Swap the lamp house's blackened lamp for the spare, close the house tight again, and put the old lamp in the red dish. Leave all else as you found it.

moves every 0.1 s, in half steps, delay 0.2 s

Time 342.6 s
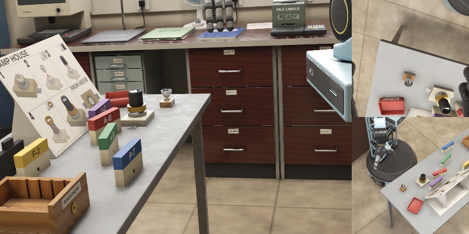C517 R529568720500600500499500400152t500408676i530590678m500590678r470590678e591438642

hold
R496500498500506500500t500503500i500497500m500497500r500497500
R491502495500518500500t500507500i500493500m500493500r500493500
R482506490500536500500t500510500i500490500m500490500r500490500
R474510486500556500500t500510499i500490499m500490499r500490499
R465514481500572500500t500509499i500490499m500490499r500490499
R461514479500580500500t500507500i500496500m500496500r500496500
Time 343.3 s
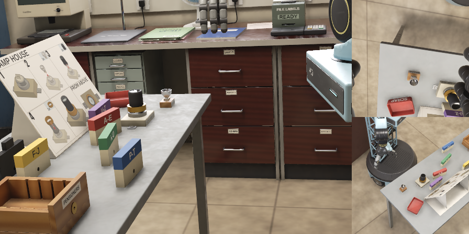C517 R527569719500600500480499402141t500416677i530581679m500581679r470581679e589438642

R461514479500582500500t500506500i500496500m500496500r500496500
R461514479500582500500t500499501i500497501m500497501r500497501
R461516479500582500500t500496500i500499500m500499500r500499500
R460516478500582500500t500499499i500499500m500499500r500499500
R461514476500582500500t500503500i500501500m500501500r500501500
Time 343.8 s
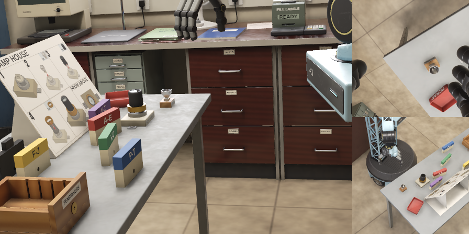C517 R517573713500600500419500441126t500423677i530572678m500572678r470572678e580439640

R462514477500582500500t500512502i500495501m500495501r500495501
R461514479500582500500t500502500i500499500m500499500r500499500
R461516479500582500500t500502500
R460516478500582500500t500509500i500496500m500496500r500496500
R460514478500582500500t500500499i500500499m500500499r500500499
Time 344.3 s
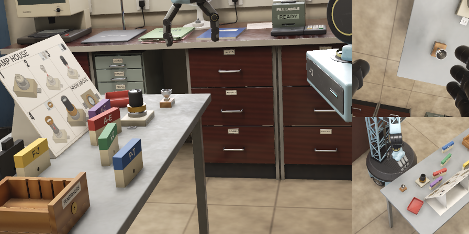C517 R506577708500600500401500514119t500428677i530570679m500570679r470570679e569440636

R460514478500582500500t500498499i500501500m500501500r500501500
R461514479500582500500
R461516479500582500500i500502500m500502500r500502500
R460516478502582501500
R459516475502584501500e462510481
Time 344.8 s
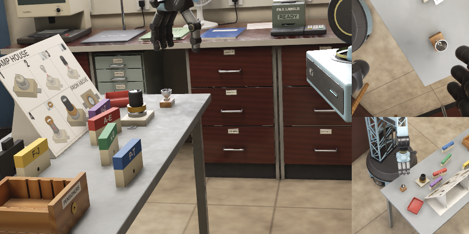C517 R496581702500600499438501578120t500428676i530571678m500571678r470571678e558442632

R459514475500586500500
R460516478500586500500
R460516478500586500500
R459516475500586500500
R460516478500584500500
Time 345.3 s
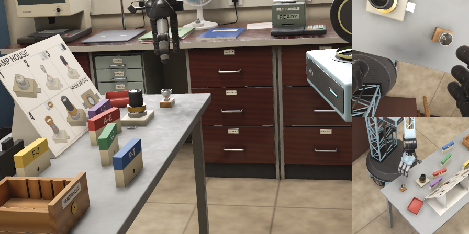C517 R485585696500600500512500599121t500427676i530571678m500571678r470571678e547446627

R460516478502584501500
R458516477502586501500
R458514477500588500500
R458516477500588500500
R458518477500588500500
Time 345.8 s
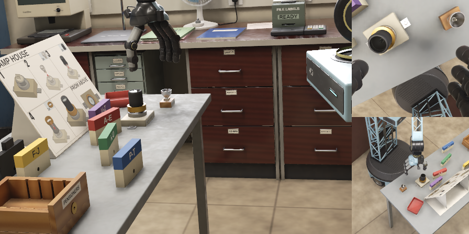C517 R474589690500600500580500561121t500427676i530571678m500571678r470571678e535450618

R458518477500590500500
R461518479500592500500
R465522481500592500500
R472524485500588500500
R482526490501580498500
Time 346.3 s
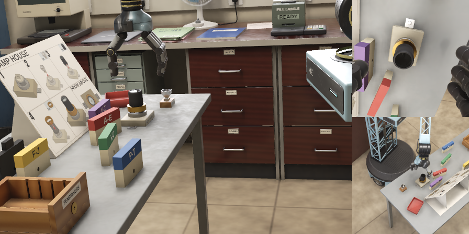C517 R464594684500600499598500481121t500427676i530571678m500571678r470571678e522458608

R491524495501564498500
R496518498502544501500
R500510500502524501500e496504498
Re503498504
hold
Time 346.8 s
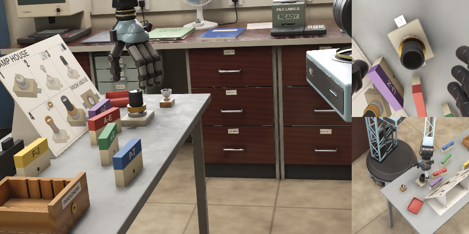C517 R460600682500600500571500430121t500427676i530571678m500571678r470571678e512466601

hold
R500518500t500503500i500499500m500499500r500499500
R502540501t500506500i500495500m500495500r500495500
R502560501t500509500i500492500m500492500r500492500
R500566500t500510500i500490500m500490500r500490500
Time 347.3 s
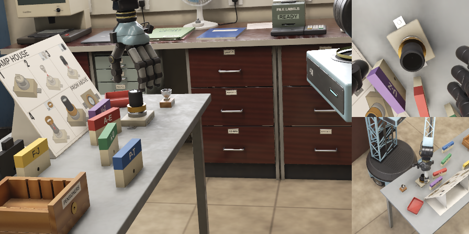C517 R460602683500600500570500429119t500428676i530571678m500571678r470571678e512466602

R500566500i500489500m500489500r500489500
R500558500499500502500t500506500i500489500m500489500r500489500
R502540501t500505500i500488500m500488500r500488500
R501522498t500506500i500488500m500488500r500488500
Rt500507500i500488500m500488500r500488500
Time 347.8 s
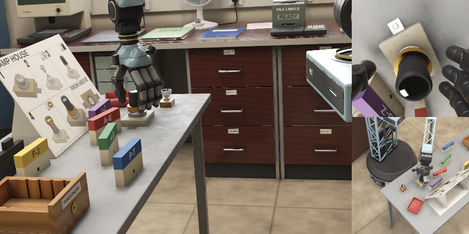C517 R461618683500600500570500429093t500439676i530556678m500556678r470556678e506474606

R500502500t500508500i500489500m500489500r500489500
Rt500509500i500489500m500489500r500489500
Rt500510500i500488500m500488500r500488500
Rt500511500i500488500m500501500r500488500
R499498502500496500500t500512500i500488500m500501500r500488500
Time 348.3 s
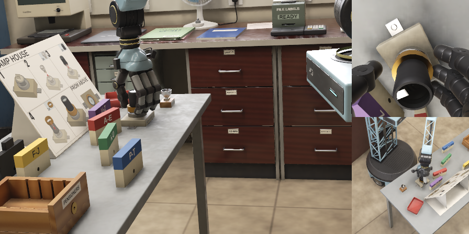C517 R461620682500600500570500429068t500449676i530538678m500540678r470538678e505476607

R499500502500470500500t500512500i500488500r500488500
R498500499500438500500t500512500i500495500r500495500
R498498499500414500500t500512500i500500499r500499500
R498498499500404500500t500504499i500496499m500496499r500497499
R501498498500400500500t500512496i500489497m500490498r500490497
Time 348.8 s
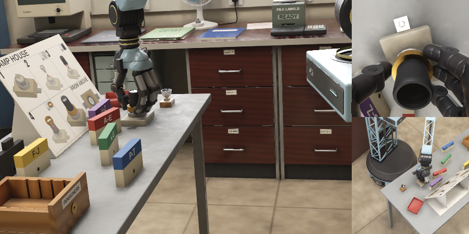C517 R460620682500600500588500453055t500463676i530526679m500542679r470525679e507474609

R503498499499400502500t500520492i500484495m500485497r500485495
R501498498499398502500t500525491i500485495m500485497r500485495
R501498498502396501500t500526491m500485497r500485495
R503496499502396501500i500487496
R502496501499396502500t500525492e536486550
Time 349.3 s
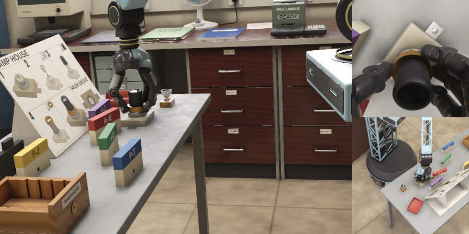C517 R461620682500600500591500542052t500464676i530523678m500540678r470523678e514470619

R502496501497394501500
R504496502500394500500
R504496502500394500500
R503496504499396502500
R503496504499396502500
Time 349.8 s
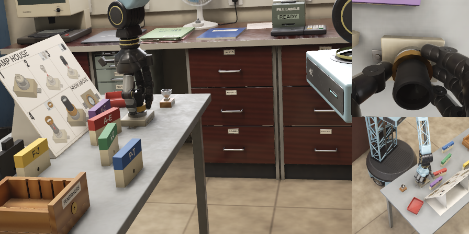C517 R461620681501600500516500599052t500464676i530522678m500539678r470522678e521467630

R504496505500396500500e536498552
R503496506500394500500
R503496506500394500500
R502496505500396500500
R501496507498396499500
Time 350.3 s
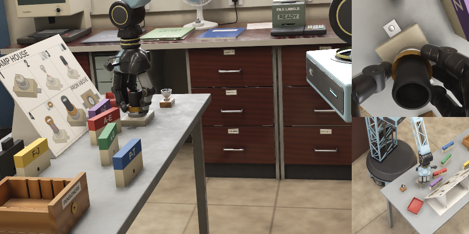C517 R462620681500600500427500569052t500464676i530522678m500539678r470522678e530466642

R501496507498396499500
R501496507500396500500
R500496509500394500500
R498496508500396500500e534516551
R498496508500398500500
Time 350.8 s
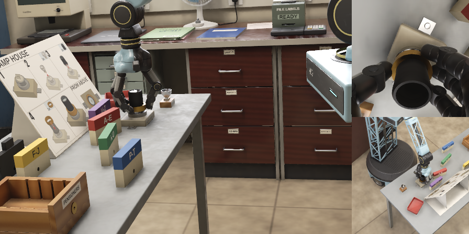C517 R462620682500600500402500479052t500464676i530522678m500539678r470522678e537468653

R498496508500400500500
R496496507500400500500
R496496507500402500500
R497496505500404500500
R497496505502404501500e528524541
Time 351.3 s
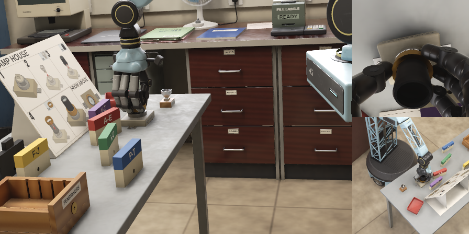C517 R461620682500600499460499409052t500464676i530523678m500540678r470522678e545473665

R497496505502404501500
R498496504500404500500
R496496503500404500500
R499496502502404501500
R499496502502408501500e522528530
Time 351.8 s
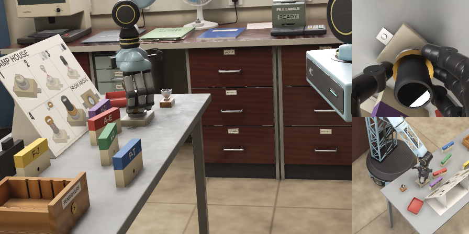C517 R461620682500600499546499411052t500465676i530523678m500540678r470523678e552479675

R499496502501416498500
R501496503500438500500
R501496503502470501500
hold
hold
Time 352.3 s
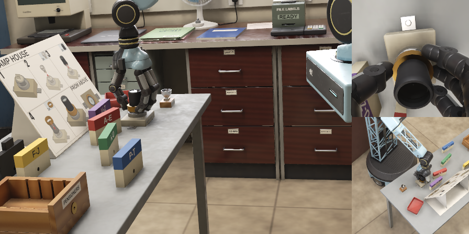C517 R460620682500600499593500463052t500465676i530523678m500540678r470523678e557486683

R500500500500500500500
hold
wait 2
R500500500500500500500
hold
hold
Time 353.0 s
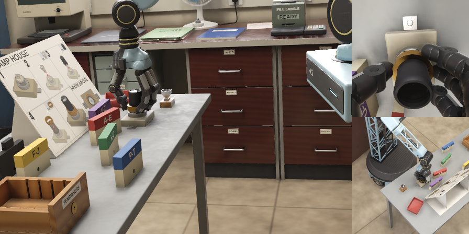C517 R460620682500600500593500464052t500465676i530523678m500540678r470523678e557487683

hold
Rt500523492i500487496
R501498503500504500500t500511497i500494498m500493499r500493498
R501496503500506500500t500499500i500500501m500500501r500500501
Ri500501500m500501500r500501500
R501498503
Rt500499500i500500499m500500499r500500499
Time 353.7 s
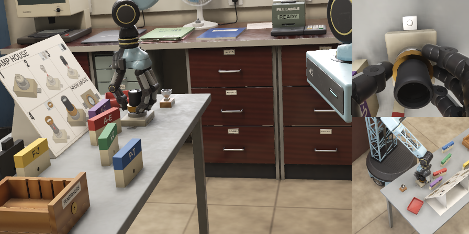C517 R460620682500600499593499464053t500464676i530524678m500541679r470524679e557487683

Rt500498500i500501499m500501499r500500499
Rt500494500i500506500m500504500r500504499
R502500501500506500500t500492500i500514499m500509500r500512499
R502500501500532500500t500489500i500522499m500510500r500518499
R502500501500562500500t500492500i500515500m500507500r500520499
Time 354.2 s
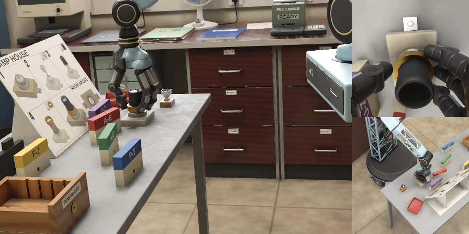C517 R460620682500600500593500463059t500462676i530527678m500544678r470528679e557486683

R502500501500582500500t500496500m500502500r500509500
R503500499500590500500t500499500i500501500m500499500r500502500
R503500499500592500500m500498500r500498501e480474471
R501498498500594500500m500497500r500498500
R503500499500596500500m500497500
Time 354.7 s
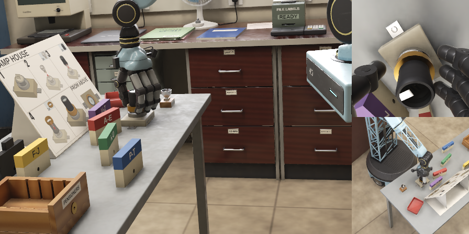C517 R461620683500600500559500419077t500453676i530545678m500553678r470547678e553481677

R503500499500596500500m500497500r500499500
R503500499500596500500m500497500
R502498501500598500500m500497500
R501498498500598500500m500497500
R501498498500598500500m500497500e476484464
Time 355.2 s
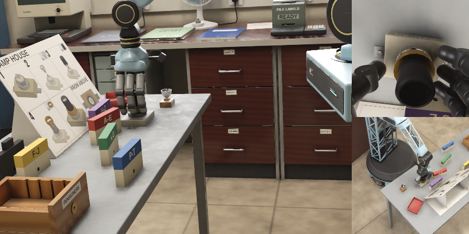C517 R461620683500600500475500403073t500453676i530545678m500549678r470545678e547474667

R504500497500600500500
R502500496500600500500
R500498496500600500500
R500500496500600500500
R501500498500602500500
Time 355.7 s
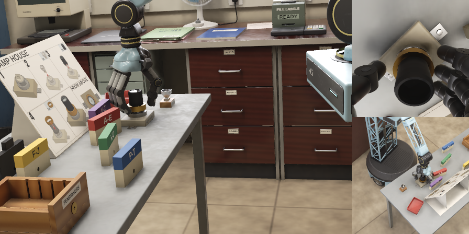C517 R462620682500600500408500461069t500453676i530545678m500546678r470545678e540469657

R499500497500604500500
R499500497500606500500
R499500497500604500500
R499498497500604500500e476496461
R496498498500604500500
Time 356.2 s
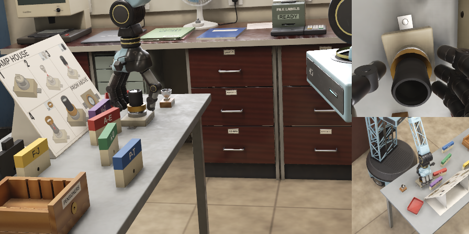C517 R462620682500600500415500553069t500453676i530545678m500546678r470545678e532466645

R498500499500604500500
R496500498500604500500
R498500499500606500500
R497500501500606500500
R498500499501604498500
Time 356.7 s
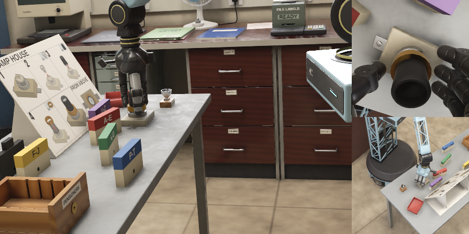C517 R461620681500600499496501600069t500453676i530545678m500546678r470545678e525466634

R498500499501604498500
R497500501500604500500
R499500502500604500500e473512462
R499500502501602498500
R499500502501602498500
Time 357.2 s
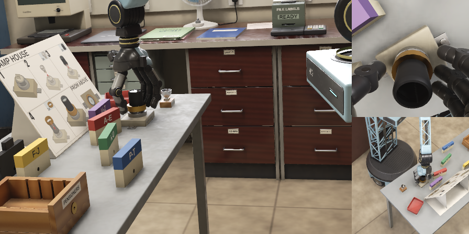C517 R461620682500600499580501559069t500453676i530545678m500545678r470545678e516468622

R499502502500600500500
R501500503500600500500
R504500502501596498500
R500502500501588498500
R500502500500568500500
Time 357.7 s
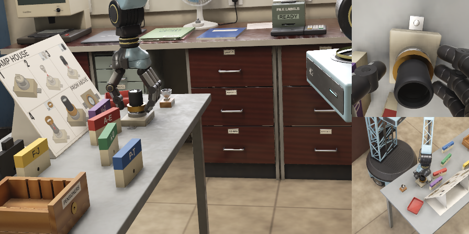C517 R460620682500600499595500470069t500453676i530545678m500545678r470545678e509473611

R502500501500536500500
hold
hold
hold
Rt500503500i500497500m500497500r500497500
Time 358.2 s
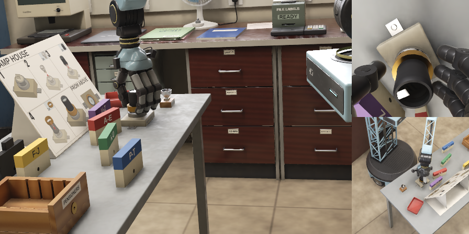C517 R461620683500600500569500428069t500453676i530545678m500545678r470545678e505476605

Rt500506500i500494500m500494500r500494500
Rt500509500i500491500m500491500r500491500
Rt500511500i500489500m500489500r500489500
Rt500512500i500488500m500500499r500488500
R499500502500494500500t500501500i500501500m500499499r500501500
R497500501500468500500t500504498i500502499m500495498r500501499
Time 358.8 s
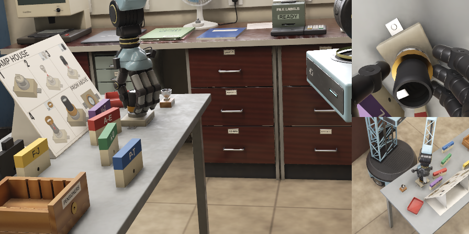C517 R461620682500600500570500428056t500460676i530537678m500540679r470537678e505476605

R499500497500438500500t500509497i500500499m500489499r500499499e520482529
R501498498500416500500t500514496i500495499m500488498r500494498
R501498498500404500500r500495499
R501498498500400500500t500516496i500493499m500485498r500494499
R503498499499400502500
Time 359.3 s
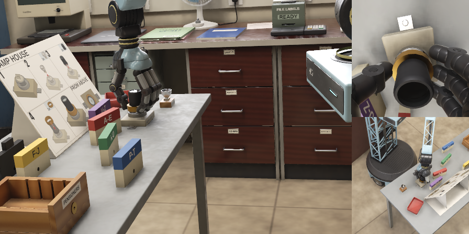C517 R460620682500600500592500461052t500464675i530532677m500540678r470531677e508473610

R503498499499400502500i500495499m500483497r500496499
R504498500499400502500t500516496m500482497r500497500
R504498500499398502500
R504498500499396502500
R505498503501396503500
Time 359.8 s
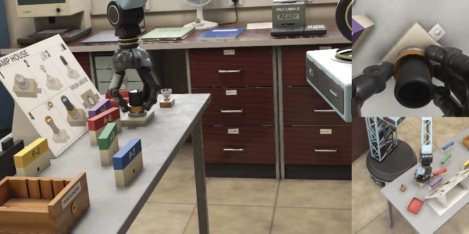C517 R460620681501600500587500550051t500465675i530527676m500540678r470526676e515469620

R505498503500396500500e536488550
R504498505500396500500
R503498506499396502500
R505498507499394502500
R502498508500394500500
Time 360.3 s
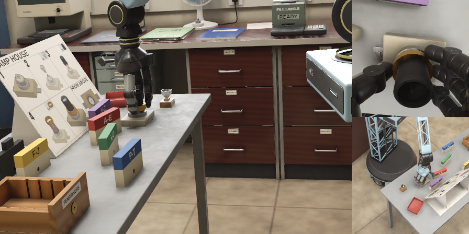C517 R461620681501600500508500600051t500465676i530527676m500539678r470525677e523466632

R502498508500396500500
R501498510500396500500
R500498509500396500500
R499498511500396500500
R497498510500394500500
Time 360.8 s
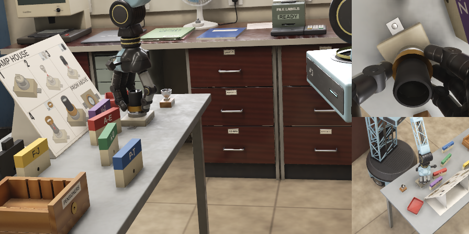C517 R462620681500600500422500563051t500464676i530527676m500539678r470525676e531466643

R497498510500394500500e535514553
R495498509500396500500
R495498509500398500500
R494498506500398500500
R494498506500400500500
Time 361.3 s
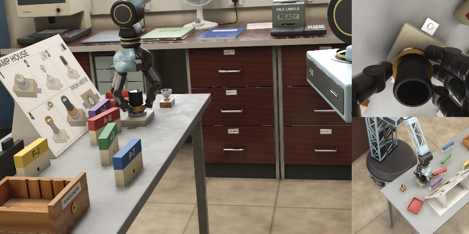C517 R462620682500600500404500471051t500464676i530527676m500539678r470525676e539468655

R493498505500400500500
R494498503500400500500
R494498503500402500500e528526545
R495498502500404500500
R496498500500406500500
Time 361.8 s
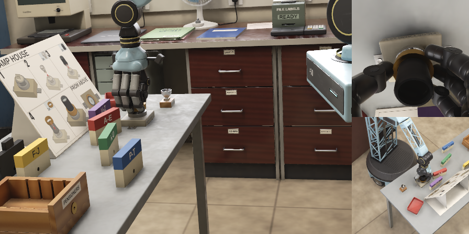C517 R461620682500600500466500406051t500465676i530528677m500540679r470525677e546473666

R496498498500404500500
R496498498502404501500
R499498497502404501500e525528534
R499498497500408500500
R501498498500416500500
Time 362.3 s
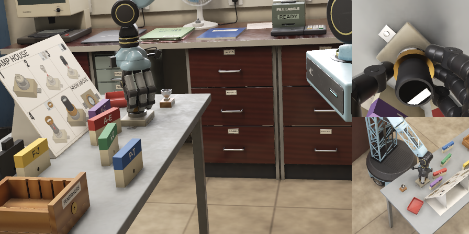C517 R460620682500600499552499415051t500466676i530528677m500541679r470526677e552480676

R501498498500436500500
R503498499502466501500
hold
hold
R500500500500500500500
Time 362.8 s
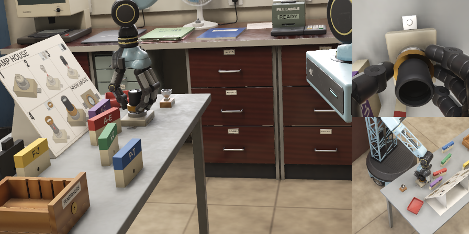C517 R460620682500600500593500463051t500466676i530528677m500541679r470526677e556486682

hold
hold
hold
R500500500500500500500
Rr500497499
hold
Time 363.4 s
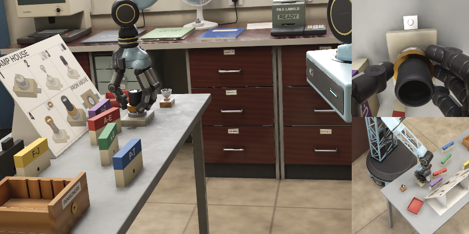C517 R460620681500600500593500464051t500466676i530528677m500541679r470526677e556486682

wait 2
R502498501500502500500t500508498i500498500m500491499r500499500
R504498502502504501500t500501500i500499500m500499500r500500501
Rt500499500i500501500m500501500r500501500
hold
Rt500500499i500502500m500501500r500502500
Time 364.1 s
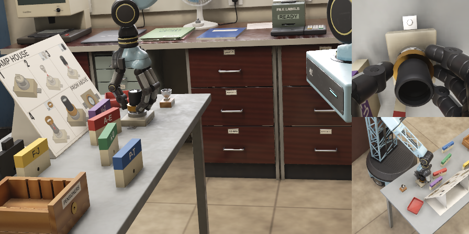C517 R460620682500600500593500462053t500465676i530528677m500541679r470526677e556486682

R502498501500506500500t500500499i500502500m500501500r500502500
R501498503500532500500t500495500i500506500m500505500r500506500
R502500505499560502500t500491500i500511501m500508500r500516501
R502500505499580502500t500488500i500513501m500508499r500516501
R502500501500592500500t500492500i500510501m500505499
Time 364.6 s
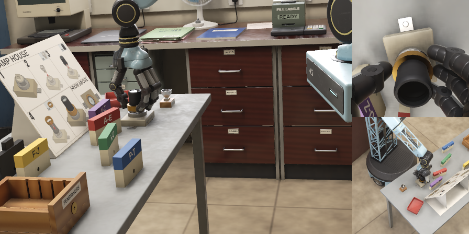C517 R460619682500600500586500448060t500461676i530532677m500545679r470531677e556484681

R500498500500596500500t500496500i500506500m500501499e477474467
R501498498500596500500i500503500m500499500
R504498502500596500500m500497500
R503498499500596500500m500497500
R501500498500596500500m500497500
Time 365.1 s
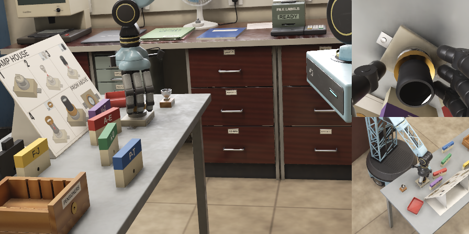C517 R461619683500600500518500402074t500453676i530544678m500550678r470545678e551478673

R503500499500596500500m500497500
R503500499500598500500e476482464
R502498496500600500500m500498500
R501498498500600500500
R499498497500600500500
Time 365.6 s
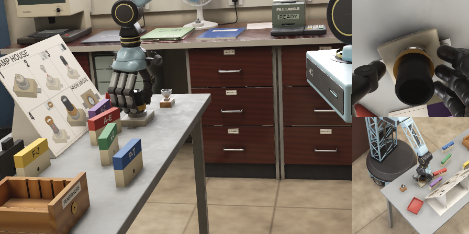C517 R462620683500600500434500425070t500453676i530545678m500546678r470545678e544471663

R502500496500600500500
R502500496500600500500
R499500497500602500500
R499500497500604500500
R499500497500606500500e473494462
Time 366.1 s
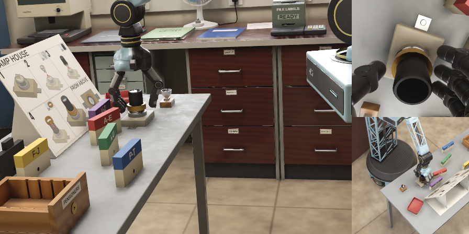C517 R462619682500600500400500509069t500453676i530545678m500545678r470545678e537467651

R499498497500604500500
R499500497500604500500
R497500496500604500500
R496500498500604500500
R497500501500604500500
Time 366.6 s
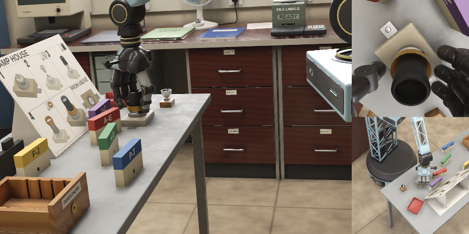C517 R461620682500600500451500587069t500453676i530545678m500545678r470545678e529465640

R498500499500606500500
R498500499500606500500
R498500499500604500500
R497500501501604498500
R499500502501604498500e472512459
